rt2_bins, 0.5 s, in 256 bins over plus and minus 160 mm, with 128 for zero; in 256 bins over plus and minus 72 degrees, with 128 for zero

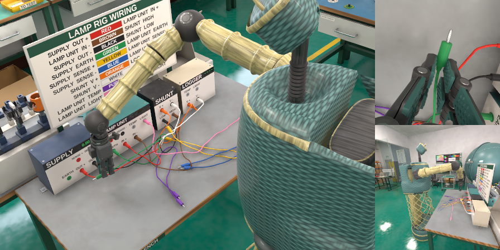R 738 131 879, 2 4 -100, 93 -37 0, 13. Base. Camera -321 911 2064, 50 -61 -62, -81 -58 -8

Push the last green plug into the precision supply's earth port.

0 145 164 119 128 127 87 254 128 128 128
